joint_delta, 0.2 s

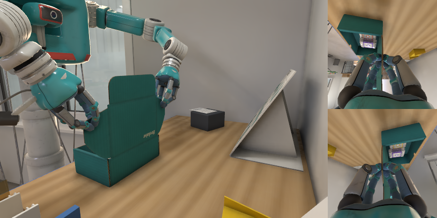R joints 65 53 -88 88 108 -33 -86, 499 -166 948, 14 57 -81, -49 75 44, 2, tips 0 -7 123, 8 0 123, 0 8 123, -7 0 123. L joints 67 39 -84 73 113 -43 -100, 523 99 948, 4 -57 -82, 65 64 -42, 2, tips 0 7 124, 8 0 123, 0 -8 123, -7 0 123. Torso joints 591. Base. Camera 829 -439 1057, -48 86 -20, 88 48 -2

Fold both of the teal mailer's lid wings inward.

R542520420574357600754498t500517489i477500484m500477484r522500484 L523535437590441610679498t500482488i476500483m500524484r523500483 B500500500
